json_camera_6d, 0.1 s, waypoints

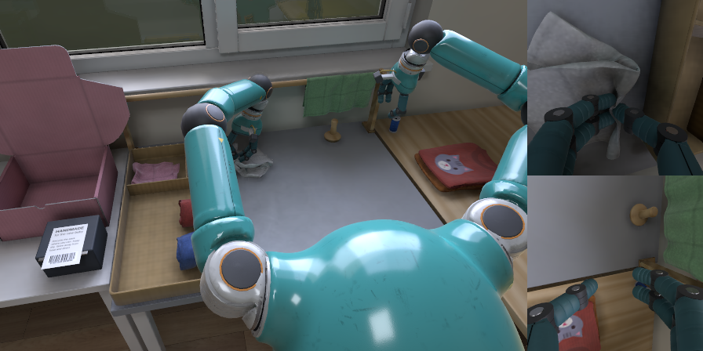R 351 -195 1019, -5 49 87, -17 -86 48, 39, tips 0 -29 146, 12 28 147, -12 27 147. L -80 -61 1125, -29 76 58, -93 -10 -34, 0, tips 0 6 143, 12 -7 145, -12 -7 146. Base. Camera 721, 0 -76 -65
{"right": {"position": [0.351, -0.195, 1.019], "rotation": [-0.984, 0.123, -0.130, -0.171, -0.863, 0.476], "gripper": 0.039, "thumb": [0.000, -0.029, 0.146], "index": [0.012, 0.028, 0.147], "middle": [-0.012, 0.027, 0.147]}, "left": {"position": [-0.080, -0.061, 1.125], "rotation": [0.207, 0.639, -0.741, -0.934, -0.096, -0.343], "gripper": 0.000, "thumb": [0.000, 0.006, 0.143], "index": [0.012, -0.007, 0.145], "middle": [-0.012, -0.007, 0.146]}, "base": [0.000, 0.000, 0.000]}

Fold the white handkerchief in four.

{"right": {"position": [0.351, -0.196, 1.019], "rotation": [-0.984, 0.123, -0.130, -0.171, -0.863, 0.476], "gripper": 0.039, "thumb": [0.000, -0.029, 0.146], "index": [0.012, 0.028, 0.147], "middle": [-0.012, 0.028, 0.147]}, "left": {"position": [-0.084, -0.060, 1.124], "rotation": [0.206, 0.639, -0.741, -0.933, -0.100, -0.346], "gripper": 0.000, "thumb": [0.000, -0.002, 0.140], "index": [0.012, 0.000, 0.142], "middle": [-0.012, 0.001, 0.143]}, "base": [0.000, 0.000, 0.000]}
